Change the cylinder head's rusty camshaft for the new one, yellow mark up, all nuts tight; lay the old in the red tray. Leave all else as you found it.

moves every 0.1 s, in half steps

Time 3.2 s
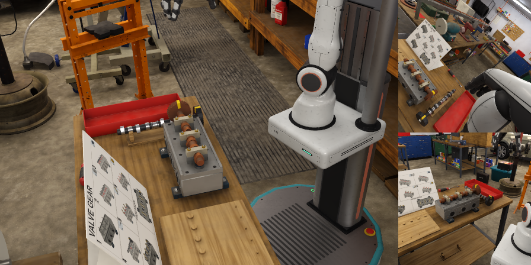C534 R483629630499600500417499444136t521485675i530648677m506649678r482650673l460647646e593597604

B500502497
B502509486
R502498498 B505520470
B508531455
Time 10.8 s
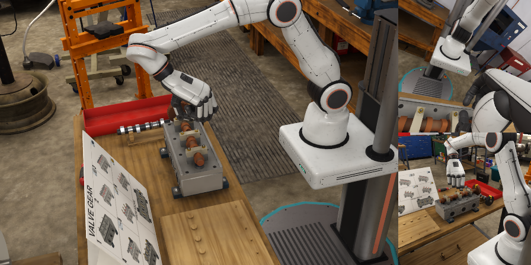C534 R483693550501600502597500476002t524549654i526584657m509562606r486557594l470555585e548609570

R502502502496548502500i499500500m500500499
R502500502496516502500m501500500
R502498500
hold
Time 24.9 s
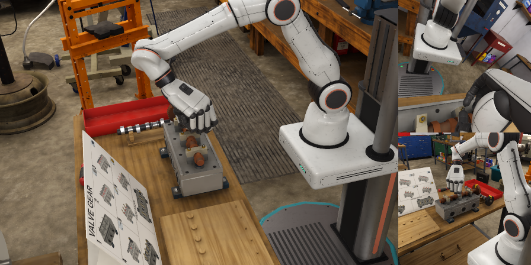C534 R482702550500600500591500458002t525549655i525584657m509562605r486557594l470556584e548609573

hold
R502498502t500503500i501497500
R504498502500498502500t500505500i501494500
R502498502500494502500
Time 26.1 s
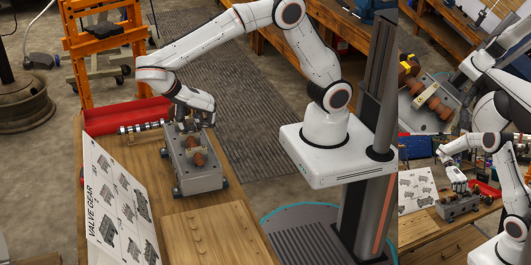C534 R483702550499600498589502546000t525553654i526578657m509562600r486558588l469557580e549609565

R502500502504392498500t501505498i501494498m500500496r500501497l501501497
R502500502502390500500t501506497i501494497m500500496r500501497
R502500502502392500500t501507497i501493497m500501497r499501497l500501498
R502500502502394500500i501492496m500501497r499501497l500500498
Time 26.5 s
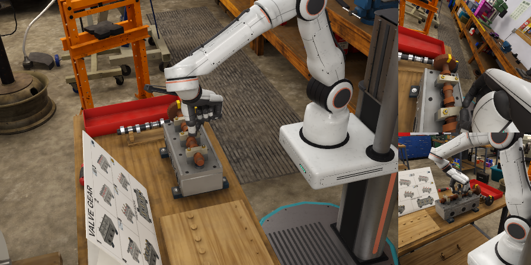C534 R484702551500600498527502596000t524554654i526578657m509563595r486559585l470558577e563603563

R500500502502394500500r499501497l500500498
R500500502502392502500t501508496i501491496m500500497l500500498
R500500502500396502500t501509496r500502498
R500500502500400502500i502490495m500501497r500502498l500501498
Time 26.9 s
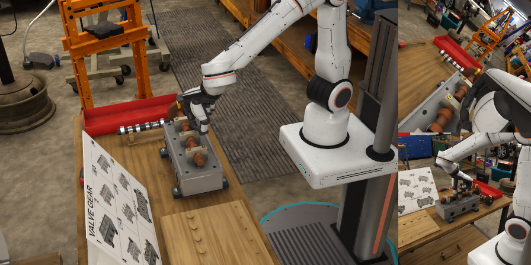C534 R483702552501600499450501587000t524554654i526578657m509563592r486560582l469558575e583598573

R498500500500404502500
R498498500500410502500
R498498500500420502500t502510495m500500499r500501498l501500499
R498498500500428502500
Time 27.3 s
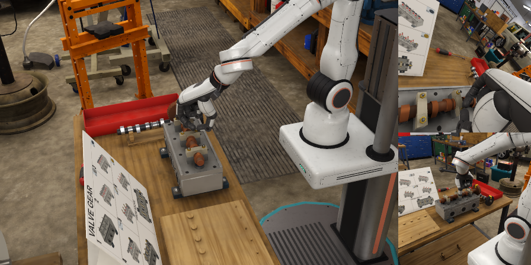C534 R483702552502600501408501538000t524554654i526578657m509564590r486561580l469559573e600597582

R498500500498438502500
R500500500498446502500
R500500500498454502500
R500500498498460502500
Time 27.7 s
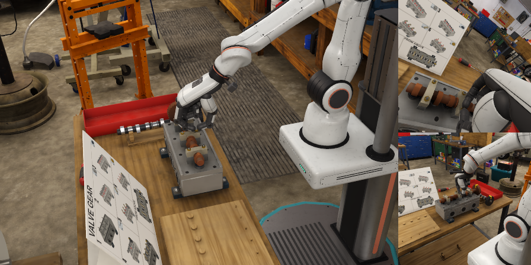C534 R482702552501600500400501499000t524554654i526578657m509564590r486561580l469559573e606598583

R500500498498464502500
R500500498500466502500
R500500498500468500500
R500500498498468500500
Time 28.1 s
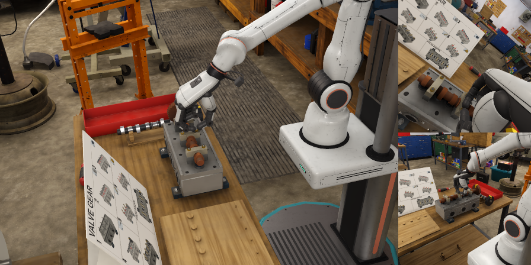C534 R482702552500600501404500473000t523554654i526578657m509564590r486561580l469559573e606598581

R500500498498466500500
R502500498500464500500
R500500498500462500500
R500500498498458500500
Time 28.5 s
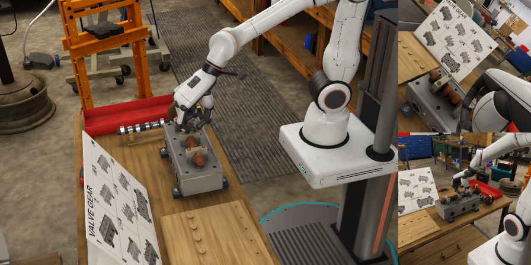C534 R482702552500600501415500447000t523554654i526578657m509564590r486561580l469559573e603597580

R500500498498450500500
R500500498498446500500
R502500498500440498500
R502502498500430498500
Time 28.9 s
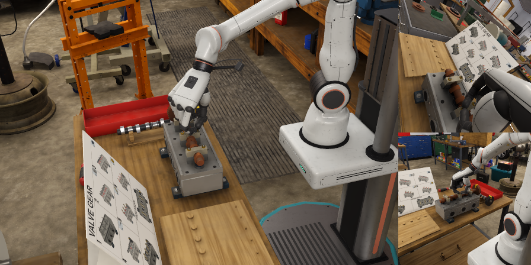C534 R481702551499600501446500416000t523554655i526578657m510564590r486561580l469559573e592597579

R502502498500422498500
R502502498500410498500
R502502498500402498500
R504502498500396496500
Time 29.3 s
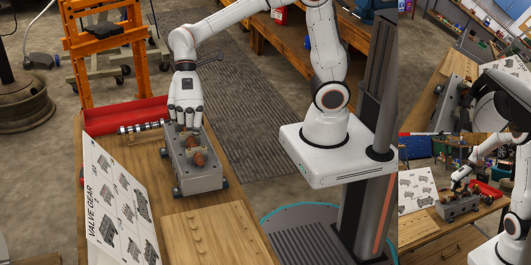C534 R481702551497600500513500401000t524553655i526578657m510564590r486561580l469559573e572599580

R504502498502416496500
R502502500502458496500
hold
hold
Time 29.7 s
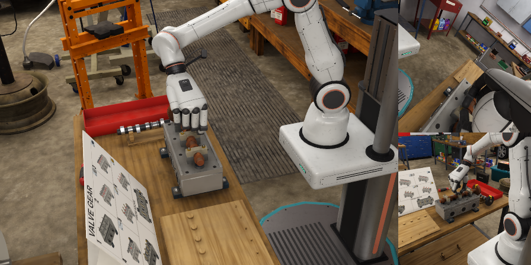C534 R482702550499600499540500409000t524553655i526578657m510564590r486561580l469559573e561603579

R502502502502508498500t502509496i501493497
R502502502500522500500t501503499i501497499
R502500504500556500500t500499500i500501500
R502500506502586500500
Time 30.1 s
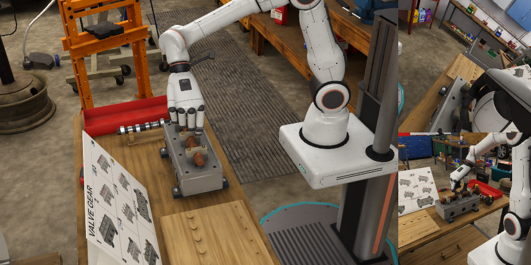C534 R481702551500600500512500401000t524553655i526578657m509564590r486561580l469559573e566601580

R504500506502598502500t500498500i499503500
R504498506500598504500t500497500i499503500
R502496506500590504500t500496500i499504500
R502496504502580504500i500504500m500499504r500499502l500499502
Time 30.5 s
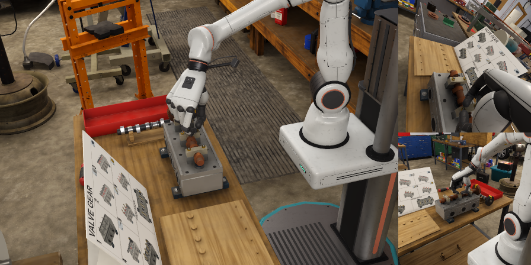C534 R482702551502600500446501416002t524549655i526582657m509564590r486561580l469559573e586597579

R502498502502570506500t501500500m500499508r500500505l500498505
R502498502502558506500i500501500m499499508r500498505
R502496504502552504500m499500509r500495506l501498508
R502496504502546504500m500500503r500496506l501500505
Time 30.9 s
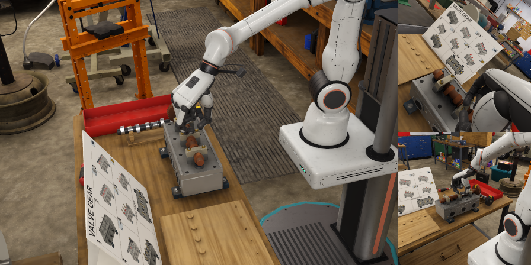C534 R482702552501600500415501447002t525550655i526584657m509562600r486557587l469556580e600597579

R502498502502542504500m500500503r500498505
R502498500502538502500m500500503r500500503l501500503
R502498500502534502500m500499505r500500503
R500498502502534502500m500500503r500500503
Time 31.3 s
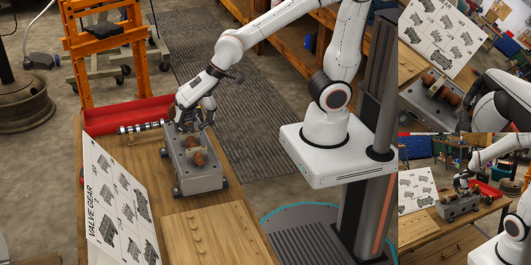C534 R482702552501600500404501473001t525550655i526584657m509561604r486556592l470556584e606598581

R500498502500534502500m500500502l500499501
R500498502500534502500r500501502
R500498502502536502500
R500498502502538500500
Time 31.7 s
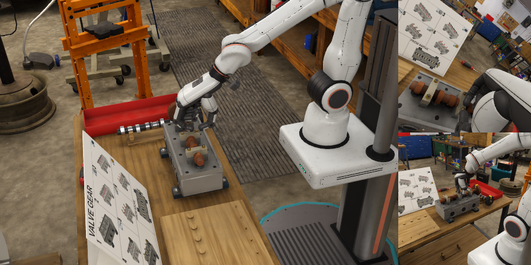C534 R483702552500600499400500500001t525550655i526584657m509562605r486557594l469555584e607598582

R500498500502542500500
R500498500502548500500
R502498500502558500500
R502498500502566500500
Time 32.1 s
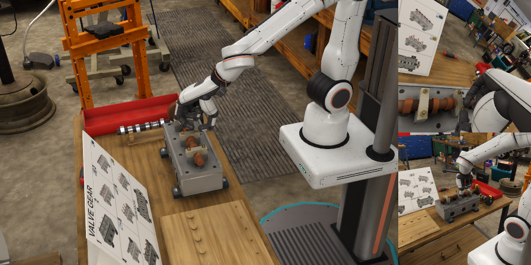C534 R483702552500600499408501540001t525550655i526584657m509562605r486557594l469555584e603598583

R502500498502576500500
R502502498502582500500
R502502496502588498500
R502502496502592496500
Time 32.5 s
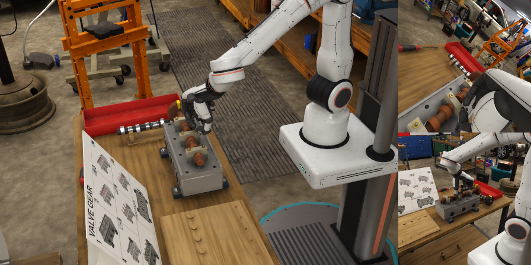C534 R484702552499600498451501587001t525550655i526584657m509562605r486557594l469555584e589597576

R502502496502596496500
R502502498502600496500
R500502498500602496500
R498502498500604496500
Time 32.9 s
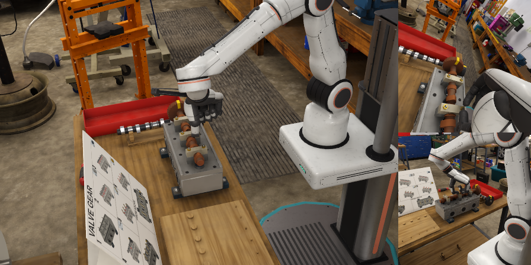C534 R484702551499600499525501597001t525550655i526584657m509562605r486557594l469555584e569601565

R498502498500604498500
R498502500498604498500
R500500500498602498500
R498498502498602498500
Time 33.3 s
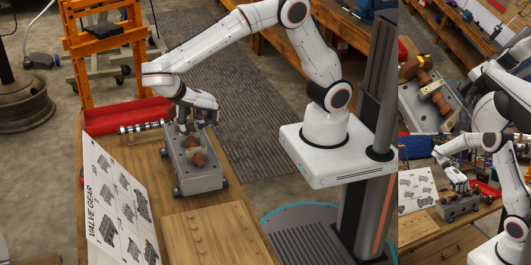C534 R483702550499600500586501551001t525550655i526584657m509562605r486557594l469555584e552608563

R498500502498604498500
R498500502496604500500
R500500502496604500500
R500498504496596502500
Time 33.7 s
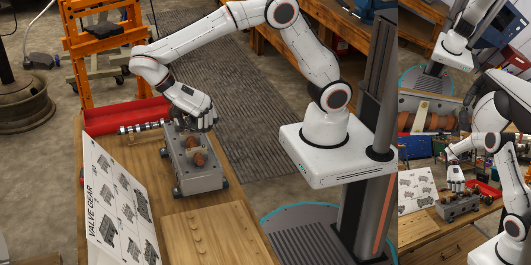C534 R483702550500600501597500474001t525550655i526584657m509562605r486557594l469555584e546611569

R500498504496560502500
R500496502496522502500
hold
hold
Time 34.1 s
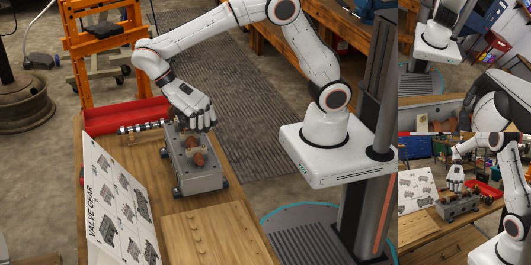C534 R482702550500600500591500458001t525550655i526584657m509562605r486557594l469555584e548609573

R502498502498496502500t500503500i500497500
R502498502498494500500t500505500i501495500
R504498500500488500500i501495500
R502500500500480500500t500504500i501495500
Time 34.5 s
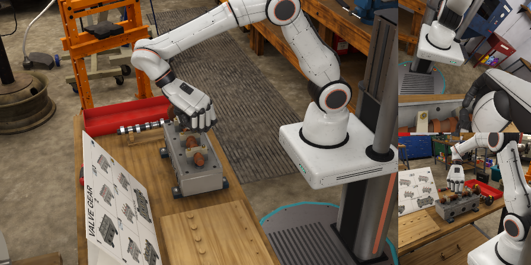C534 R482702550499600499593500464000t525554655i526579657m509562605r486557594l469555584e548609572

R502498500500468500500t500498500i500495500
R504500500500454500500t500500499i500498499
R504500500502428500500t500502498i500496497m500500498r500500497l501501498
R502500502502406500500m500500496r500500496l501501497
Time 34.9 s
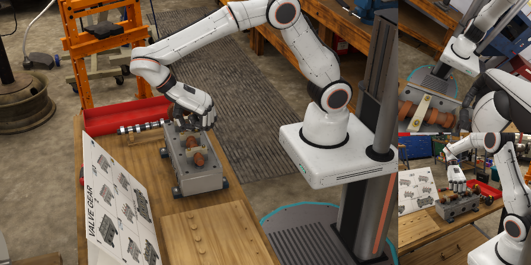C534 R483702550499600498600501508000t525553654i526578657m509562604r486557593l470556583e547610568

R504500502502396500500t500505498i500496498m500500496r500500496l501501496
R504500502502390500500i501495498m500500496r500501496
R502500502504392500500t501505498m500500496l500501497
R502500502504392500500t501506498i501494498m500500496r500501497
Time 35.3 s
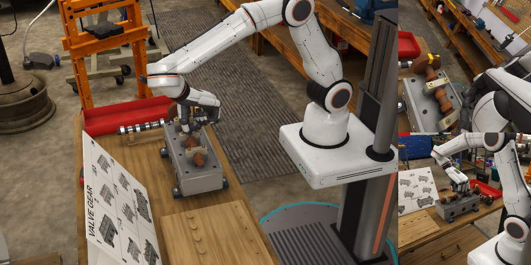C534 R483702551500600498562502578000t524553654i526578656m509562599r486558588l470557579e555607563

R502500502502392500500m500500497r499501497l500501497
R502500502502394500500t501507497i501493497m500501497r499501497
R502502502502394502500
R502502502502394502500t502508496i502492496m500501497r500501497l500500498
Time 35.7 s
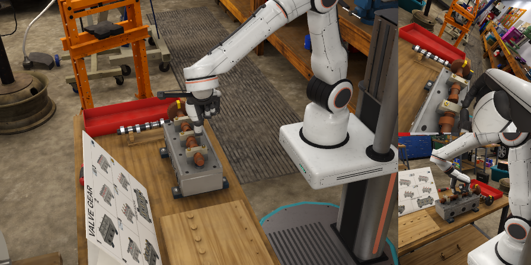C534 R484702551501600499487501599000t524554655i526578657m509563595r486559585l469558577e573600567

R502500502500396500500
R500500502500400500500t502509496i502491496m500500497r500501497l501501498
R498500502500406502500
R498498502500410504500t502511495i501490495m500500497r500501498l501501498
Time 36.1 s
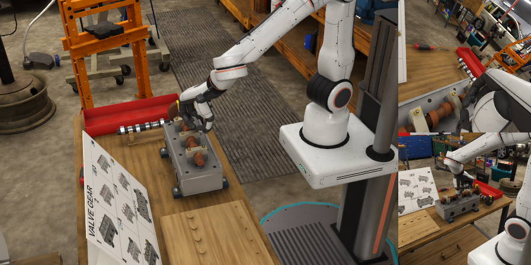C534 R483702552502600500423501564000t524554655i527578657m509563592r486560582l470559575e592597578

R498498500498420502500
R498500500498428502500m500501498r500501498l500500498
R498500500498438502500
R500500500498448502500
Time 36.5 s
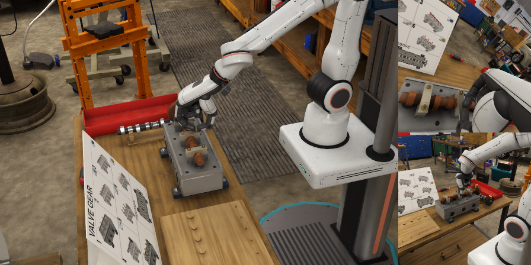C534 R483702552502600500401502516000t524554655i526578657m509564590r486560580l469559573e604598583

R500500500498454502500
R500500500498460504500
R500500500500464502500
R500500500500466502500
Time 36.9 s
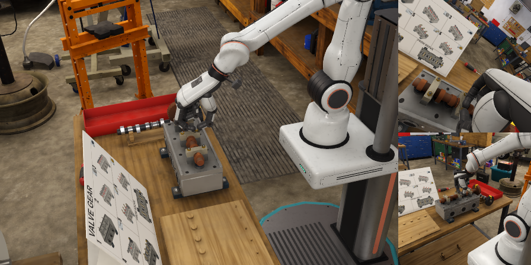C534 R482702552500600501401501485000t524554655i526578657m509564590r486560580l469559573e607598582

R500502500498468500500
R500500500498468500500
R500500500500466500500
R500500500500462500500
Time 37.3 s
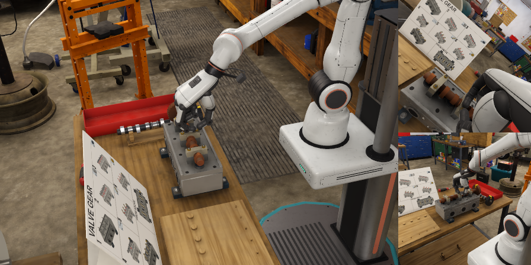C534 R482702552500600501408500460000t524554655i526578657m509564590r486560580l469559573e605598580

R500500500500460500500
R500500500498458500500
R500500500498452500500
R500500500498448500500
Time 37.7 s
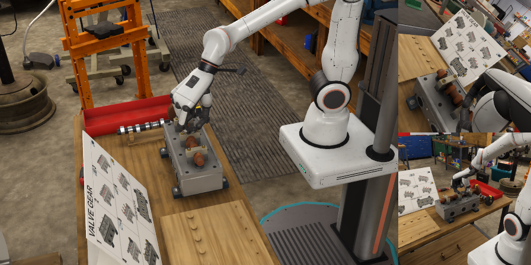C534 R482701552499600501427500431000t524554655i526578657m509564590r486560580l469559573e599597579

R500502500500440500500
R500502500500430500500
R500502500500422498500
R502502498500412498500
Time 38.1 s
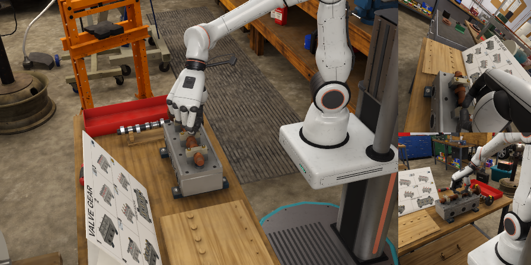C534 R481701551498600500475500403000t524554655i526578657m509564590r486560580l469559573e583597579

R502502498500402498500t503512494i502490496m500500499r499501499l500501500
R502502498500398496500
R502502498502416496500
R502504500502456496500
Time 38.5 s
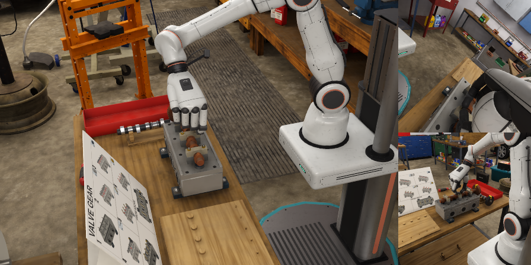C534 R482701550497600499539500408000t525553655i527577657m509564589r485561580l468560572e563602579

hold
hold
R502498500500500500500
hold
hold
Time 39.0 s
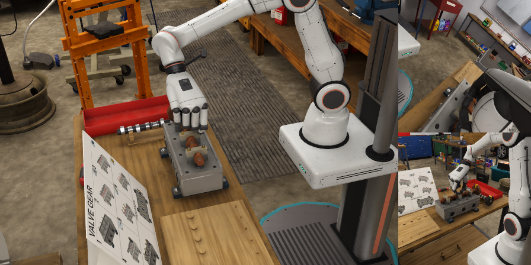C534 R482701550498600498541499409000t525553656i527577657m509564589r485561580l468560572e561603579

hold
R502502502502510500500t502512494i501492496
R502504504502524498500t501505497i500496498
R502504504502554500500t500499500i500500501
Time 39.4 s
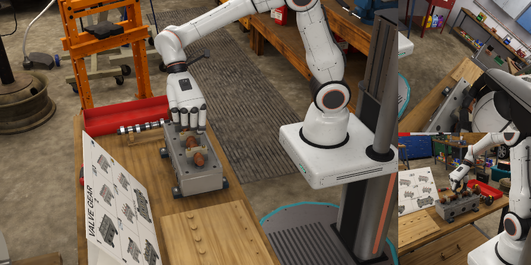C534 R481701550500600500529500404000t524553655i526577657m509564589r485561580l468560572e563602579

R502504504502586500500i500501500
R504502506500600502500t500498500i500502500
R504500506500598504500t500497500i500503500
R504498506500588504500t501495500i500505500
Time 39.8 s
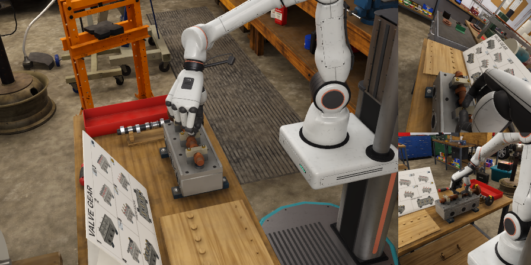C534 R482702551501600500459501409000t524550655i526580657m509564589r485561580l468560572e582598579

R502498504500580504500t500497500i499506500m500498507r501497504l500497504
R502498502500570506500t500499500m500497510r501498505l500498504
R502496502502558506500t500501499i500501499m500498511r501497510l500498506
R502496502502552504500i500499499m499500509
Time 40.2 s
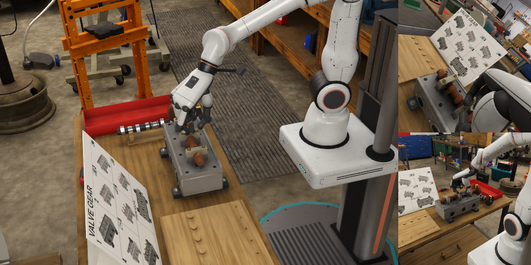C534 R482702552501600500420501440003t525549655i526585657m509561599r486558587l468557578e598597579

R502498502502546502500t500501500m499500503r499500505l502497505
R502498502502540502500t500501500m500500503r499500503l502499505
R502498502502538504500m500501503r500500503l502498504
R502498502502536504500m500500503l501500503
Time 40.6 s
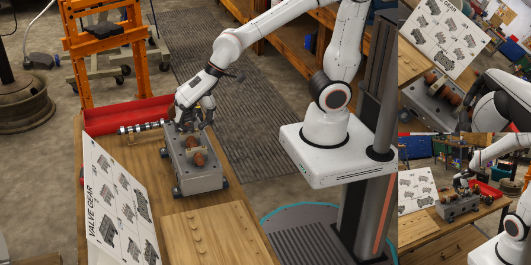C534 R482702552500600500406500467002t525549655i525584656m509561604r486558592l470555583e605598580

R502498500502534502500m500501502r500499502l500500502
R500498500502534500500
R500500502502534500500
R500498502502534502500
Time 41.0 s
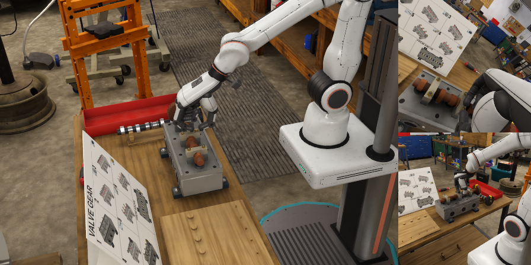C534 R483702552501600500400501493002t525550654i525584656m509562605r486557594l470555585e607598582

R500498502500538502500
R500498502500542500500
R500498500502548500500
R502498500504558500500
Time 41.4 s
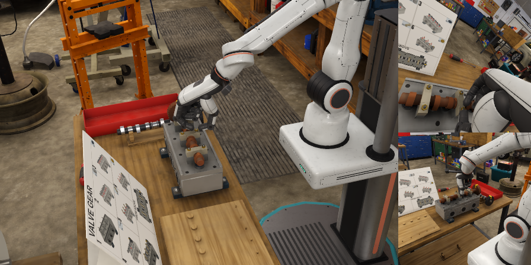C534 R483702552501600499404501527002t525550654i525584656m509562605r486557594l470555585e605598583

R502500500502568500500
R502500498502576500500
R502502498502582498500
R502502498502588498500
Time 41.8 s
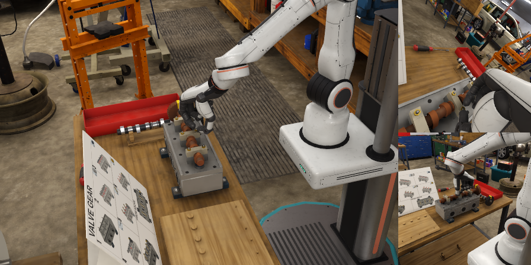C534 R484702552500600498436501577002t525550654i525584656m509562605r486557594l470555585e593597579

R502502498502592498500
R500502496502596498500
R500502496502602496500
R500502498500604496500
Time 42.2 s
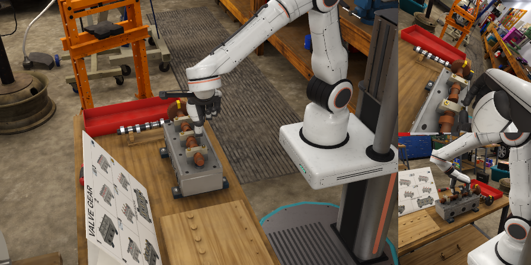C534 R484702551499600499504501600002t525550654i525584656m509562605r486557594l470555585e574600567

R500502500500604496500
R498500500500606496500
R498500500500604498500
R500500500498602498500
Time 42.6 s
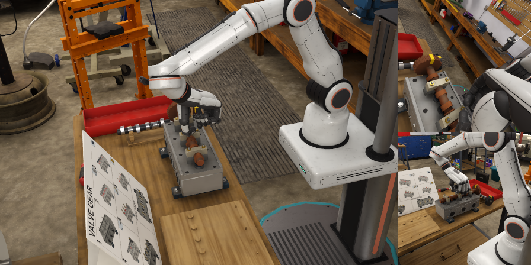C534 R483702550499600500574501567002t525550654i525584656m509562605r486557594l470555585e555607562

R500500500498604498500
R498500502498606500500
R498500502496604500500
R498498504496604500500
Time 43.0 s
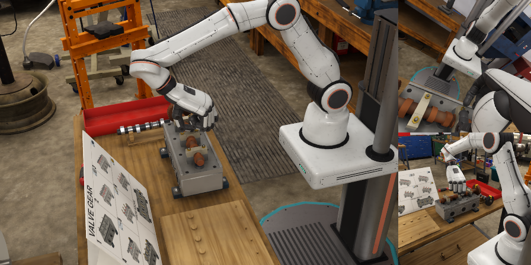C534 R483702550499600500600501494002t525550654i525584656m509562605r486557594l470555585e547611567

R498498504496596500500
R500498504496562502500
R502496502
hold
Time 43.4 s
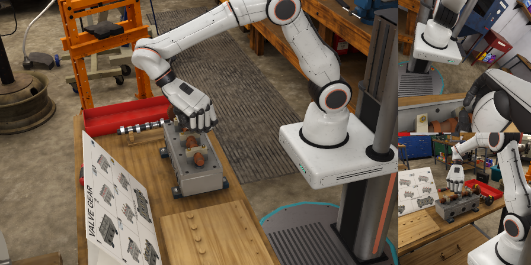C534 R482702550499600500591500458002t525550654i525584656m509562605r486557594l470555585e548609573

hold
R502498502498498500500t500502500i500498500
R502498502500494500500t500505500i501495500
R502498502500488500500
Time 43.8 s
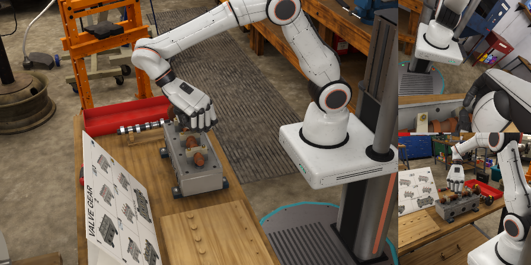C534 R482702550499600499592500461000t525553655i526581657m509562605r486557594l470555585e548609573

R502498500500480500500t500504500i501495500
R502500500500468500500t500498500i500495500
R504500500500454500500t500499500i499500500
R504500502502428500500t500503498i500497498m500500499r500501498l501500499
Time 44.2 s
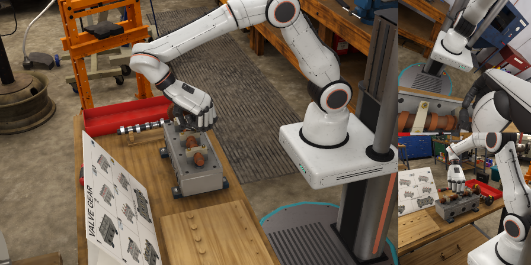C534 R483702550499600498599501490000t525552655i526579657m509562605r486557594l470555585e547610570

R502500502502404500500m500500497r500501497l501501497
R504500500502394500500t500504498i501496498m500500496r500500496l501500496
R504500500502392500500t500504498m500500495r500500496l500500496
R504500502504394500500t500505498i501495498m500500495r500500496l500501497
